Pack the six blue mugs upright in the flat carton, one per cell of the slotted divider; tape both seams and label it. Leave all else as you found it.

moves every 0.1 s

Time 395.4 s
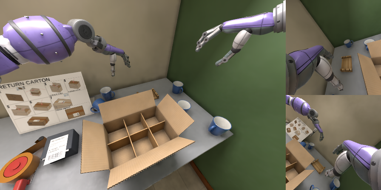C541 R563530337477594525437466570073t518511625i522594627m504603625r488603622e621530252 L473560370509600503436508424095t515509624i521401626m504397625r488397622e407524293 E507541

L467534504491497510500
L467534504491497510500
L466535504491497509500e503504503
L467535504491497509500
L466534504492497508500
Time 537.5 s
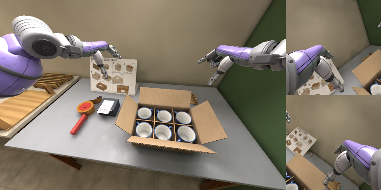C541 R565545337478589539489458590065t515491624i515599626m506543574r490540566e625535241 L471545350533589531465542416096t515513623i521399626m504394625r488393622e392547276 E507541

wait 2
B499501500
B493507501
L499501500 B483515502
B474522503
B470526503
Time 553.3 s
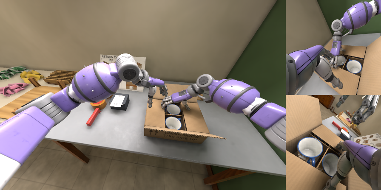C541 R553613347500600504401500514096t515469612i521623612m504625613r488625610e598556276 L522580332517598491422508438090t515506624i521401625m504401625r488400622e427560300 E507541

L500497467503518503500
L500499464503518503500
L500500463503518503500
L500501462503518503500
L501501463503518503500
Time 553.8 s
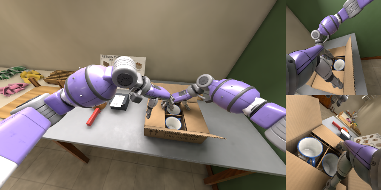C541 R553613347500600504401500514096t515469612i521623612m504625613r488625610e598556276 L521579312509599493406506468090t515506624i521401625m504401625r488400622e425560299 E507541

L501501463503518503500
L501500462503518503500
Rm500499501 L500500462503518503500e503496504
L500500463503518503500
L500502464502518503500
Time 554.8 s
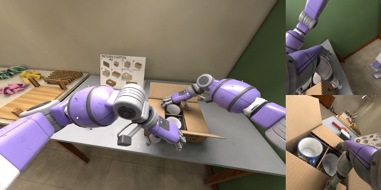C541 R553613347500600504401500514096t515469612i521623612m504625614r488625610e598555276 L521591285500600500401500514090t515506624i521401625m504401625r488400622e427565297 E507541

Rm500499500 L504503529
L505494535500500500500
L506495536
L505499537
L505501537r498500500
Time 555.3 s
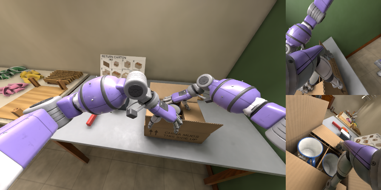C541 R553613347500600504401500514096t515469612i521623612m504625613r488625610e598556276 L524591304501600500401501515090t515506624i521401625m504401625r489400621e430563299 E507541

L505503537
L505506536
L505511534r498501501
L504516532r497501501
L504523528
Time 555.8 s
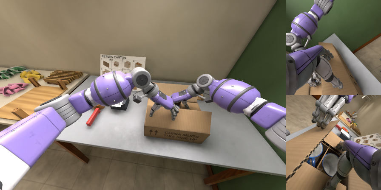C541 R553613347500600504401500514096t515469612i521623612m504625613r488625610e598555276 L527596322501600500401501515090t515506624i521401625m504401625r490400622e436563301 E507541

Rm501498501 L503529524r496501500e509505499
L502534518r495501500
L501533513
L500524507
Lr501500500
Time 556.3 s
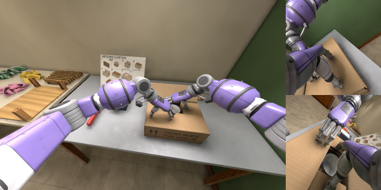C541 R553613347500600504401500514096t515469612i521623612m504625613r488625610e598556276 L528609329502600500401502515091t516506624i521401625m506400625r485401622e440567300 E507541

Lm498500501r502499500
Lr502499500
R500499500m500498502 Lt499499500m497500501
R500480500 Lt498499500r501500500
R501461501499501500500
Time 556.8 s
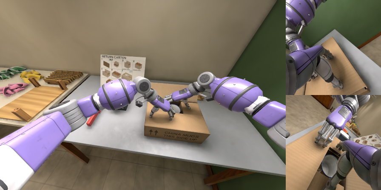C541 R553607347500600504401500514096t515470612i521623612m504623615r488625610e599554276 L528609329502600500401502515091t516506624i521401625m505400625r487400622e440567300 E507541

R503460502500508500500m500501499 Lm497501501
R506472502499515500500
R507479503499518500500
R507480504500518501500t500499499 Lt498499500
R506481503500519501500e513488491
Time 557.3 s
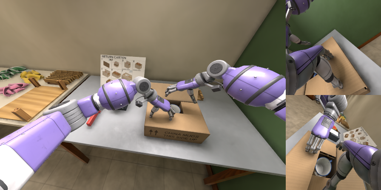C541 R556593348501600503409499542096t515469612i521623612m504624614r488625610e605548272 L528609329502600500401502515091t515506624i521401625m504400625r488400622e440567300 E507541

R506482503499519501500e512486491
R507482503499519500500
R507481503500519500500
R507481503500519501500
R506482504500519501500 Lm498502501
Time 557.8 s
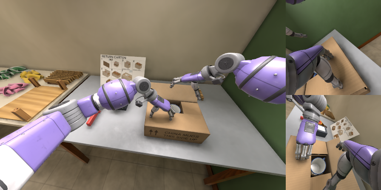C541 R560582349501600502429499571096t515469612i521623612m504624614r488625610e611541268 L528608329502600500401502515091t515506624i521401625m504400625r488400622e439567300 E507541

R507486507500519501500 Lt498499500
R507492510499518500500
R508498515499518500500
R508501519500519500500
R509503521500519500500 Lt498498501m498502502
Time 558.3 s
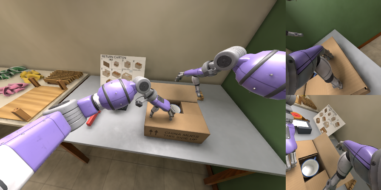C541 R563579355501600501455500589096t515469612i521623612m504624614r488625610e610538269 L528608329502600500401502515091t515506624i521401625m504400625r488400622e439567300 E507541

R509503520500519501500e492496510
R509503520500519501500
R509504519500518500500 Lt499499500m499502501
R508506519500518500500 Lt501498501i500502501m500501500
R507511517500516500500 Lt501493501i500505501
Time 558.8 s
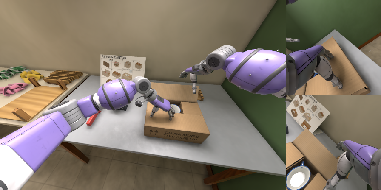C541 R568581365500600500488500599096t515469612i521623612m504624614r488625610e605537274 L528608329502600500401502515090t514505625i521401625m504400626r488400622e439567300 E507541

R505528511500510500500 Lt501488502i500508501m500503500
R502543502 Lt501485502i500508501m500504500
R499536490
R497516479e513503487 Lt500488501
R496502470 Lt500492500i499501500
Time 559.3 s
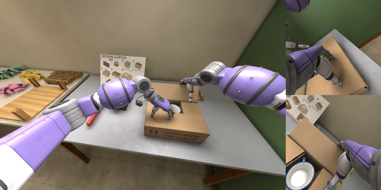C541 R568595361500600501497499600096t515469612i521625611m504624614r488625610e606543273 L528608329501600501401500514080t515499626i521407627m505402625r488400622e440567300 E507541

R496497466 Lt500496500i499499500m499501500
R495499464 Lt500499500i499498500
R495502463i501493505 Lt500501500i500497500m499500500
R495506462i501491507 Li500496499m500499500
R495508462i501490507 Lt500502499i500496499
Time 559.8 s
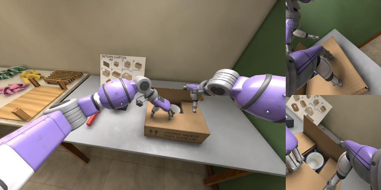C541 R565594342500600502497498600096t515469611i521626611m504624614r488625610e615542261 L528608329500600501401500514082t515501626i521404626m504403625r488400622e440567300 E507541

R496513466i500492505e510500483 Lt500502499
R496519469 Lt500503500i500498500
R496525474 Lt500503500
R497532478i500494503
R498537484
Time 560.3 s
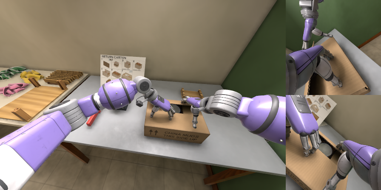C541 R563603330500600502497498600096t515469612i521624612m504625613r488625610e619546253 L528609329501600501401501514085t515502625i521402626m504403625r488400622e440567301 E507541

R499537489
R500525494
Ri500497502 Lm500498501
hold
Ri500498501 Lt500503499
R500502500i500499501m500497502 L499504499
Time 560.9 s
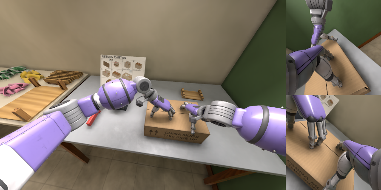C541 R563612327500600502497498600096t515469612i521622614m504626612r488625610e619549251 L528608329501600501401501514085t515502625i521402626m504403625r488400622e440567300 E507541

R500489500m501496502 L499491499
R500474500 L500476499
R501465500i500499500m501496502e503482501 L500465498i500499500m500499500
R500462500 L500461499500499500500
R500456500501500500500m499500500 L500455500500495498500
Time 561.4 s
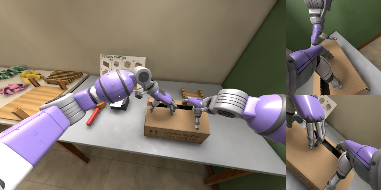C541 R563598326500600501497499600096t515469612i521622613m505622614r488625610e621543251 L528595329501600501401501514089t515505624i521401626m504401625r488400622e439561303 E507541

R500451500503499501500m499502499 L499451500500490497500
R501452500504498502500i500501499 L494452501500487496500e486480503
R501458501504498503500i500502499 L488459503500486495500e480483500
R501467504505499503500 L479469507501485493500
R501477505505498503500 L471479510501483493500
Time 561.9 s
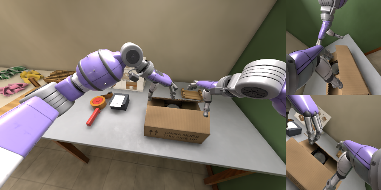C541 R563575327496600509495491599096t515469612i521623612m504624614r488625610e623536248 L523572330510599503401510490089t515505624i521401626m504401625r488400622e430553303 E507541

R501482505505498503500 L468485511500483493500
R502482506506498503500 L468485511500483493500
R502482505506498503500 L468484511501483493500
R503482505506498503500 L468484511501482493500
R502482505506499503500e502494494 L468485510501482494500
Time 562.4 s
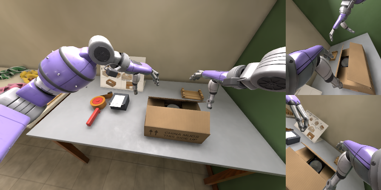C541 R564565330490598519491480598096t515469612i521624612m504624614r488625610e624534244 L506563337521597509412523459089t515505624i521401626m504401625r488400622e413552295 E507541

R502483505506499503500 L468485510501483494500
R502482505506498503500 L468484511501483493500
R502482505506498503500 L468484512501483493500
R502482506506498503500 L469484511501483493500
R502482506506498503500 L468484510501482493500
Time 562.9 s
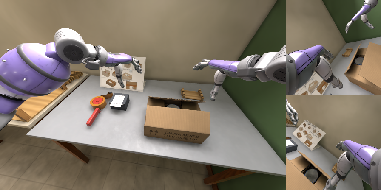C541 R565555333484594529490469595096t515469612i521624612m504624614r488625610e625532241 L489554343529594519433534434089t515505624i521401626m504401625r488400622e400550285 E507541

R502483505506498503500 L469484511501482493500e481490482
R502482505506498503500 L469485511501483494500
R502482505506498503500 L469484511501483494500
R502483505505498503500 L471485510501484493500
R501490503503499502500 L482491506500490496500
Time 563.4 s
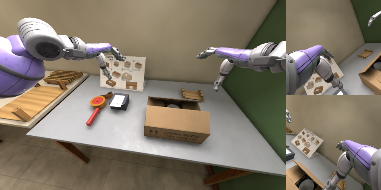C541 R565545336478590538488459590096t515469612i521624612m504624614r488625610e626532240 L473545349532589531462542418089t515505624i521401626m504401625r488400622e391545276 E507541

hold
hold
hold
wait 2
B501501501
B503505505
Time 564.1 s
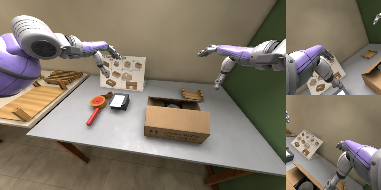C541 R565544337477589539488458590096t515469612i521624612m504624614r488625610e625532240 L471545350532589532465542417089t515505624i521401626m504401625r488400622e391545275 E507541

B506512510
L498501501 B509519516
B512524521
B514529525
B515532527
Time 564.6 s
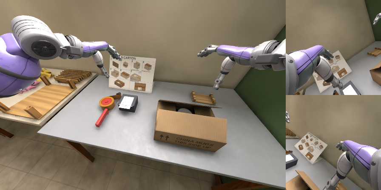C541 R565545337477589539488458590096t515469612i521624612m504624614r488625610e626532239 L471545350532589531465542417089t515505624i521401626m504401625r488400622e391545275 E507541

B516535530
B517536532
B517536532
B517535531
B515532528
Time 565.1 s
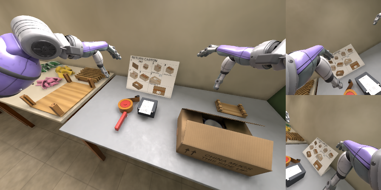C541 R565545337477589539488458590096t515469612i521624612m504624614r488625610e626532239 L471545350532589531465542417089t515505624i521401626m504401625r488400622e391545275 E508541

B514529526
B512525522
B510520517
B507515512
B504508507
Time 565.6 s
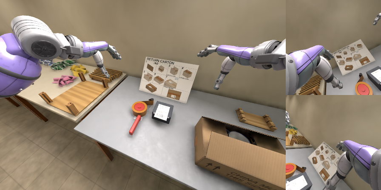C541 R566545337477589539488458590096t515469612i521624612m504624614r488625610e625532240 L471545350532589531465542417089t515505624i521401626m504401625r488400622e390545275 E508541

hold
hold
hold
hold
hold
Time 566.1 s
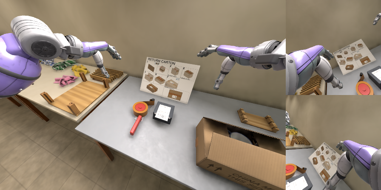C541 R565545337477589539488458590096t515469612i521624612m504624614r488625610e625532239 L471545350532589531465542417089t515505624i521401626m504401625r488400622e391545275 E507541

R484514506497494497500t500504503i500496503m500496503r500496503
R468529512494488495500t500505503i500496502m500498501
R460536516493485494500t500501500i500498501m500498501r500499501
R462535516494485494500t500502502i500499501r500499501
R461535515494485493500t500511506i500493504m500495502
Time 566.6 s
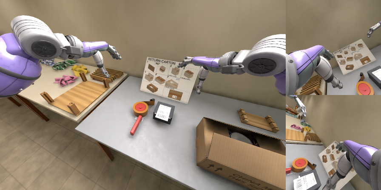C541 R550558342478594526467468589096t515472614i521620614m504622615r488622612e620535254 L471545350532589531465542416089t515505624i521401626m504401625r488400622e391545275 E507541

R462534514494486494500t500501501i500499501m500499502e477506537
R461534514494486494500t500501500i500498501m500499501e474505536
R460535515494486494500t501511504i500493503m500495502
R460536514495487494500t500497499i500502499m500501500
R461536514496488494500t500495497
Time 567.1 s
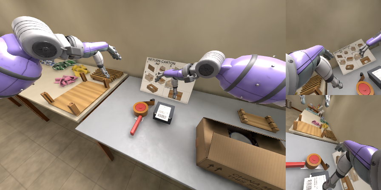C541 R530578349485598510442483580096t515482619i521613618m504617618r488621613e605540274 L471545350532589531465542416089t515505624i521401626m504401625r488400622e391545275 E507541

R461535514498489494500
R461535514498490494500
R461534514498490494500e458509526
R461534513498490494500
R460535514498489494500
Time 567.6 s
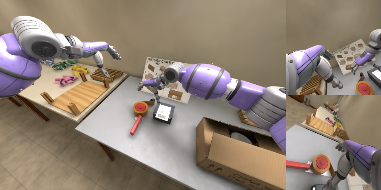C541 R509596356495600502426495567096t515474615i521619615m504621617r488621613e583546288 L471545350532589531465542416089t515505624i521401626m504401625r488400622e391545275 E507541

R463532513498490495500
R478520508499494497500
R492507502
hold
hold
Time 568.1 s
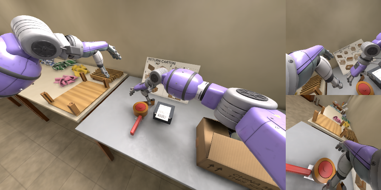C541 R499605360500600499419500559096t515474615i521619615m504621617r488621613e569550292 L471545350532589531465542417089t515505624i521401626m504401625r488400622e391545275 E507541

hold
hold
R498519501
R496537501
R495544500500499500500
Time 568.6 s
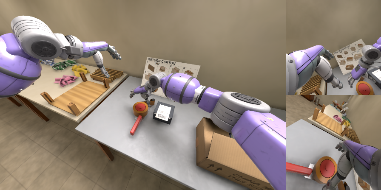C541 R499611360500600499420500559096t515474615i521619615m504621617r488621613e566554292 L471545350532589531465542417089t515505624i521401626m504401625r488400622e391545275 E507541

R496537500e487516497
R497532499
R500525500
R500523500
R500521500
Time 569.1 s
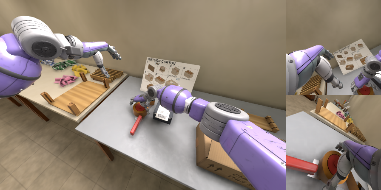C541 R497629360500600499419500559096t515474615i521619615m504621617r488621613e560562290 L471545350532589531465542417089t515505624i521401626m504401625r488400622e391545275 E507541

R499513499
R500504500
hold
hold
Rt500502502i500498502m500496502r500497502
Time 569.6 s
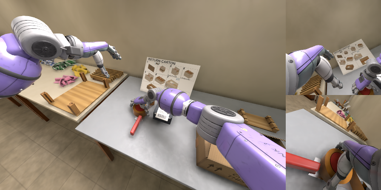C541 R497633360500600500419500559096t515474615i521619615m504621617r488621613e559564290 L471545350532589531465542417089t515505624i521401626m504401625r488400622e391545275 E507541

Rt500508505i500493505m500491506r500492506
Rt500511507i500488508m500487508r500488508
Ri500487507m500488506r500488506
Rt501496497i500486505m500487503r500486503
Rt501494496i500497501m500488501r500487501
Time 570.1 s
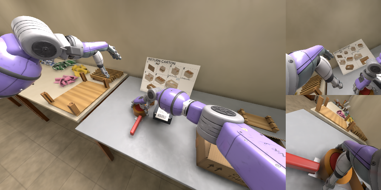C541 R497632360500600500419500559096t515476617i521607623m504604625r488602621e559564290 L471545350532589531465542417089t515505624i521401626m504401625r488400622e391545275 E507541

Rt500510504i500496502m500501500r500497500
Rt499535510i500494502m500501500r500502500
Rt500549510i499480505m500498501r500505500
Rt501546506i499475505m500489501r500498501
Rt501539504i499473506m500486501r500491502
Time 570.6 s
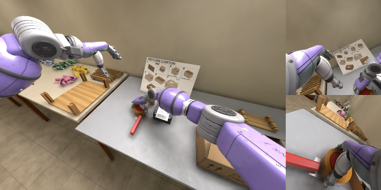C541 R498632360500600499419501559096t514488622i522609623m504606625r487605621e559564290 L471545350532589531465542417089t515505624i521401626m504401625r488400622e391545275 E507541

Rt502538504
Ri498476506m500485501
Rt501537504r501491502
hold
Rt500538504i499472506m500486501r501492502
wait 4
Rt499537504i498475505m500485501
hold
hold
R499491500
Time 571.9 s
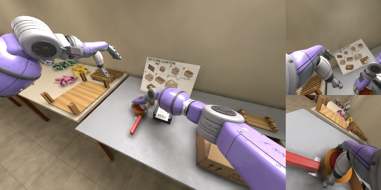C541 R498632360501600499419501559096t514486622i521607623m504606625r487604622e559564290 L471545350532589531465542417089t515505624i521401626m504401625r488400622e391545275 E507541

R499478500
R499462501t498536504r502492502
R499452500e515474507
R499444501e514470507
R500444500e511470507
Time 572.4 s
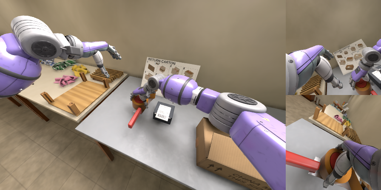C541 R497610360500600500419500559096t515486622i521607623m504606625r488604622e566554292 L471545350532589531465542417089t515505624i521401626m504401625r488400622e391545275 E507541

R500442500e509470505
R500443500e506471504
R499442500t498535504i499475505m500484501e503471504
R500443501e501471503
R500443501e499471502
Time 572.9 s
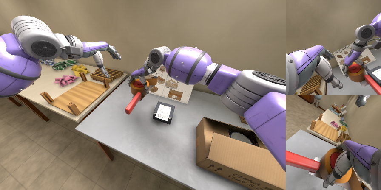C541 R497580360500600500419500559096t515486622i521607623m504606625r488604622e569538294 L471545350532589531465542417089t515505624i521401626m504401625r488400622e391545275 E507541

R500444500e496470502
R500443500e494470501
R502447499500501500500t497534504i499474505e496473499
R515459496504504503500e519483494
R531473493508508506500e544494486
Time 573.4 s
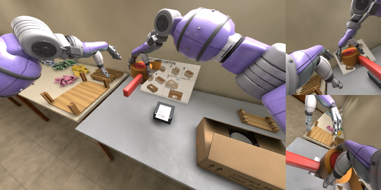C541 R502554359497600504422495562096t514486622i521607623m504606625r488604622e571524293 L471545350532589531465542416089t515505624i521401626m504401625r488400622e391545275 E508541

R543485491509511509500e557503479
R545488489510512510500e559506472
R545492488510512509500e554509469
R545489489511513509500e550509465
R546490489511513510500e545510463
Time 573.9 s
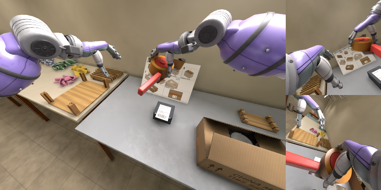C541 R525548354483595526441469574096t514486622i521607623m504606625r488604622e600528278 L471544349532589531465542417089t515505624i521401626m504401625r488400622e391545275 E507541

R545490489510512510500e539510462
R545491489510512509500t497533504e535511460
R542491489510511508500e529509462
R526495493506507505500e518506475
R509499497
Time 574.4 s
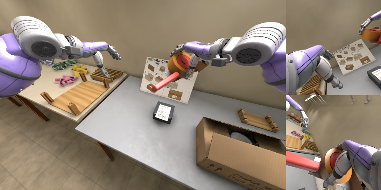C541 R543545350477587544460450577096t514486622i522607623m504606625r488604622e616533260 L471545350532589531465542417089t515505624i521401626m504401625r488400622e391545275 E507541

R499498500500500500500t497532504i499473505
hold
R500499500 B499499499
B491497490
B477494473
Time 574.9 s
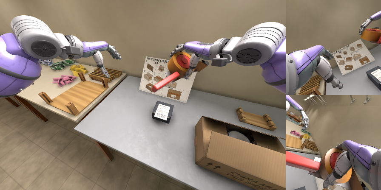C542 R543545350477587544460451577096t514486622i522607623m504606625r488604622e616533260 L471545349532589531465542416089t515505624i521401626m504401625r488400622e390545274 E508541

B463491455
B452489444
B447488439
B449489440
B459491451
